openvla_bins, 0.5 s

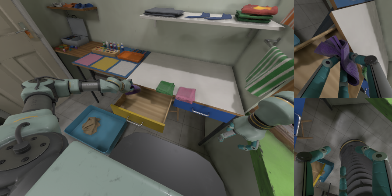R 384 185 452, 0 66 75, -38 69 -61, 72, tips 0 -44 146, 38 22 147, -38 22 147. L -123 -85 768, 29 -7 96, 25 -96 -15, 5, tips 0 21 146, 5 -1 149, -5 -1 148. Base. Head 22 48. Camera 1321, 0 -67 -75

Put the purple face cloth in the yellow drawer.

128 128 128 128 128 128 129 128 128 128 128 128 128 128 128 128 129 141 138 128 128 128 39 128 128 128 128 128 128 128 128 128 128 128 128 128 128
